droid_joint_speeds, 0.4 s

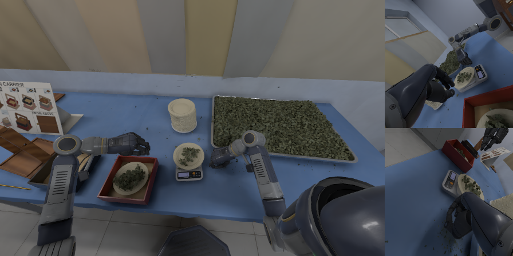R joints 67 19 -58 99 55 -100 -73, 390 -203 760, 0 0 -100, 22 98 0, 0, tips 17 41 107, 19 51 108, 6 44 68, -10 41 61, -21 40 55. L joints 51 35 -49 92 93 -89 -73, 454 112 901, 15 -49 -86, 1 87 -50, 4, tips 15 -37 125, 23 -56 126, 6 -56 125, -10 -40 66, -22 -39 60. Torso joints 521. Base. Head -12 47. Camera 111 -17 1382, 67 -14 -73, -21 -98 0

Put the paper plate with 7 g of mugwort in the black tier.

[-0.10, 0.13, 0.10, 0.10, 0.10, -0.05, 0.26, 0.99, -0.001, 0.000, -0.001, 0.000, 0.001, 0.002, 0.000, 0.001, -0.006, 0.000, 0.002, -0.006, -0.001, 0.003, -0.005, 0.00, 0.00, 0.00, 0.00, 0.00, 0.00, 0.00, 0.96, 0.000, 0.000, 0.000, 0.000, 0.000, 0.000, 0.000, 0.000, 0.000, 0.000, 0.000, 0.000, 0.000, 0.000, 0.000, 0.000, 0.000, 0.000, 0.000, 0.00, 0.00]
